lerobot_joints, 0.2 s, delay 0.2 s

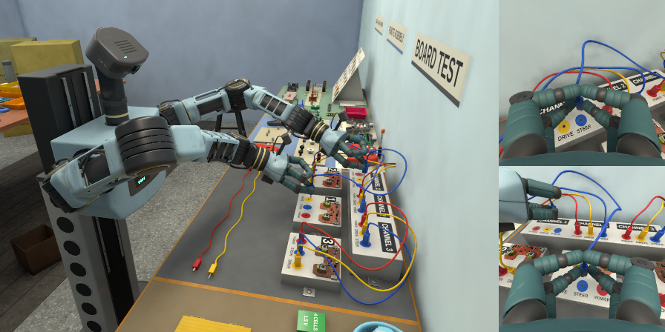R joints 124 18 -117 110 -137 62 15, 585 12 112, 90 16 -41, 17 -99 -1, 0, tips 19 -4 109, 19 8 109, -19 16 130, -19 -7 126. L joints 109 36 -108 85 -128 29 -31, 722 105 140, 87 -33 -37, -36 -93 -1, 0, tips 19 4 109, 19 -8 109, -19 -16 131, -19 7 127. Torso joints 483. Base. Camera 612 -814 539, -21 88 -43, 97 22 -1
{"right_j1.pos": 123.7, "right_j2.pos": 18.0, "right_j3.pos": -117.1, "right_j4.pos": 109.6, "right_j5.pos": -137.2, "right_j6.pos": 62.1, "right_j7.pos": 15.3, "right_grip.pos": 0, "right_thumb_x.pos": 18.6, "right_thumb_y.pos": -4.2, "right_thumb_z.pos": 109.3, "right_index_x.pos": 18.6, "right_index_y.pos": 8.2, "right_index_z.pos": 109.1, "right_middle_x.pos": -18.6, "right_middle_y.pos": 15.6, "right_middle_z.pos": 130.5, "right_ring_x.pos": -18.6, "right_ring_y.pos": -6.8, "right_ring_z.pos": 125.8, "left_j1.pos": 109.3, "left_j2.pos": 36.3, "left_j3.pos": -108.2, "left_j4.pos": 85.4, "left_j5.pos": -127.6, "left_j6.pos": 29.5, "left_j7.pos": -31.0, "left_grip.pos": 0, "left_thumb_x.pos": 18.6, "left_thumb_y.pos": 4.3, "left_thumb_z.pos": 109.3, "left_index_x.pos": 18.6, "left_index_y.pos": -8.0, "left_index_z.pos": 109.2, "left_middle_x.pos": -18.6, "left_middle_y.pos": -15.9, "left_middle_z.pos": 131.2, "left_ring_x.pos": -18.6, "left_ring_y.pos": 6.7, "left_ring_z.pos": 127.3, "t1.pos": 483.1, "forward.pos": 0.0, "left.pos": 0.0, "turn_left.pos": 0.0}

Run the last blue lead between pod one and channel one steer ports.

{"right_j1.pos": 123.6, "right_j2.pos": 17.9, "right_j3.pos": -117.2, "right_j4.pos": 109.9, "right_j5.pos": -137.3, "right_j6.pos": 62.4, "right_j7.pos": 15.4, "right_grip.pos": 0, "right_thumb_x.pos": 18.6, "right_thumb_y.pos": -3.1, "right_thumb_z.pos": 107.6, "right_index_x.pos": 18.6, "right_index_y.pos": 5.2, "right_index_z.pos": 107.3, "right_middle_x.pos": -18.6, "right_middle_y.pos": 1.7, "right_middle_z.pos": 124.7, "right_ring_x.pos": -18.6, "right_ring_y.pos": 5.4, "right_ring_z.pos": 119.5, "left_j1.pos": 109.1, "left_j2.pos": 36.5, "left_j3.pos": -108.1, "left_j4.pos": 85.8, "left_j5.pos": -128.2, "left_j6.pos": 29.5, "left_j7.pos": -30.6, "left_grip.pos": 0, "left_thumb_x.pos": 18.6, "left_thumb_y.pos": 3.2, "left_thumb_z.pos": 107.9, "left_index_x.pos": 18.6, "left_index_y.pos": -5.5, "left_index_z.pos": 107.7, "left_middle_x.pos": -18.6, "left_middle_y.pos": -1.9, "left_middle_z.pos": 125.6, "left_ring_x.pos": -18.6, "left_ring_y.pos": -6.6, "left_ring_z.pos": 119.9, "t1.pos": 483.1, "forward.pos": 0.1, "left.pos": -0.1, "turn_left.pos": 0.0}
